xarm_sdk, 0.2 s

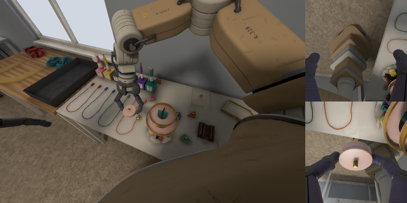R 363 -70 220, -20 19 -96, -67 -74 -1, 52, tips 0 -35 146, 0 33 146. L 309 230 321, 0 0 -100, 76 -65 0, 126, tips 0 75 146, 0 -74 147. Base. Head -29 52. Camera 86 -35 611, 54 -30 -79, -48 -88 0
right.set_servo_cartesian([362.8, -70.1, 219.8, -179.6, 16.2, -42.1])
right.set_gripper_position(347)
right.move_thumb(0.0, -35.0, 145.8)
right.move_index(0.0, 33.1, 146.3)
left.set_servo_cartesian([308.9, 229.6, 321.2, -180.0, 0.1, 49.7])
left.set_gripper_position(850)
left.move_thumb(0.0, 74.5, 146.0)
left.move_index(0.0, -74.0, 146.6)
base.move(0.0, 0.0, 0.0)
head.move(-28.6, 51.6)

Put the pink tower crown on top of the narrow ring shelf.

right.set_servo_cartesian([348.4, -97.4, 260.4, -179.8, 16.6, -34.6])
right.set_gripper_position(247)
right.move_thumb(0.0, -17.0, 141.8)
right.move_index(0.0, 6.6, 138.7)
left.set_servo_cartesian([308.9, 229.6, 321.1, -180.0, 0.1, 49.7])
left.move_thumb(0.0, 74.6, 146.0)
left.move_index(0.0, -74.1, 146.5)
base.move(0.1, 0.1, 0.0)
